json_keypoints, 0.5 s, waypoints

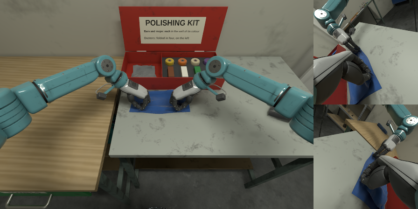R 532 -97 842, 0 0 -100, -1 100 0, 0, tips 16 45 122, 21 53 123, 4 54 124. L 538 73 842, 0 0 -100, -1 100 0, 0, tips 15 -43 122, 21 -56 125, 5 -55 124. Base. Head 0 52. Camera 145 0 1353, 62 0 -78, 0 -100 0
{"right": {"points": [532.4, -97.2, 961.7, 532.5, -106.9, 841.7, 532.4, -86.9, 841.7], "thumb": [15.6, 44.9, 121.6], "index": [20.9, 52.9, 123.4], "middle": [3.5, 54.3, 124.1]}, "left": {"points": [537.4, 73.1, 961.7, 537.5, 83.0, 841.7, 537.6, 63.0, 841.7], "thumb": [14.5, -43.4, 121.9], "index": [20.7, -55.7, 124.6], "middle": [4.7, -55.3, 123.7]}, "base": [0.0, 0.0, 0.000], "head": [0.002, 0.902]}

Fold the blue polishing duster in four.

{"right": {"points": [532.4, -101.6, 962.0, 532.6, -116.2, 842.0, 532.4, -86.6, 842.0], "thumb": [15.4, 33.5, 124.0], "index": [20.7, 60.8, 125.1], "middle": [4.1, 60.6, 125.4]}, "left": {"points": [537.9, 76.6, 961.7, 537.9, 91.5, 841.7, 538.1, 61.7, 841.7], "thumb": [14.7, -33.2, 124.1], "index": [21.3, -60.6, 124.7], "middle": [3.7, -60.4, 124.9]}, "base": [0.1, -0.1, 0.000]}
